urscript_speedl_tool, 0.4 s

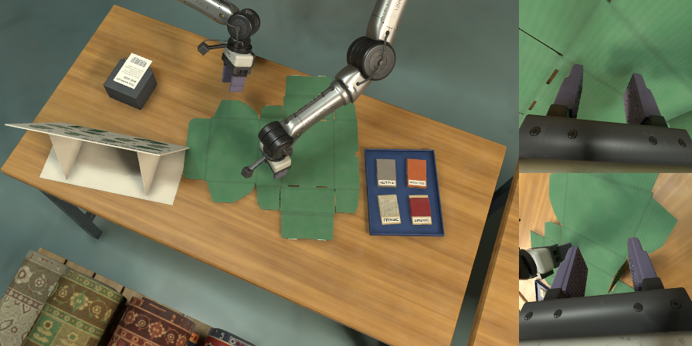R -93 1267 820, -22 82 -52, -40 41 82, 49. L 28 1404 620, 0 100 0, -46 0 89, 50. Base. Camera 1449, -1 92 39, 100 1 0

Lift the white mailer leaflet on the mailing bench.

speedl(in_tool([0.150, -0.047, -0.018, 0.25, 0.33, -0.54]), a=5) # right
rq_move(121) # right
speedl(in_tool([-0.069, 0.140, -0.097, -0.01, 0.01, 0.51]), a=5) # left
rq_move(121) # left
set_base([0.000, 0.000, 0.000])
